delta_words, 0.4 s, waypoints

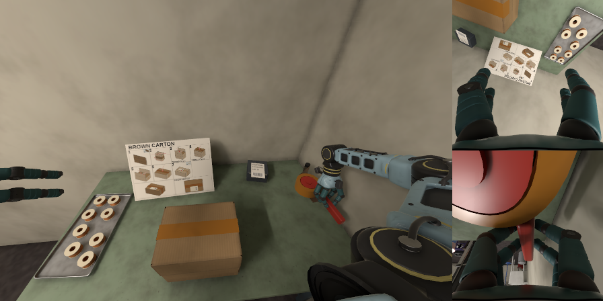R 434 586 380, 6 93 -36, 99 -1 14, 15, tips 18 -16 131, 19 15 130, -19 15 130, -19 -16 131. L -390 249 171, 7 83 55, -92 26 -28, 112, tips 19 66 131, 19 -66 131, -19 -66 131, -19 66 131. Base. Head -27 38. Camera 721, 0 62 78, 100 0 0

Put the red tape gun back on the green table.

R right 5 down 96 near 6 tipnear 3 cw 11 tipleft 1 close 15t500528484i500464477m500464478r500540471 L right 0 tipaway 0t500500500i500500501m500500501r500501500 B500500500 E500500
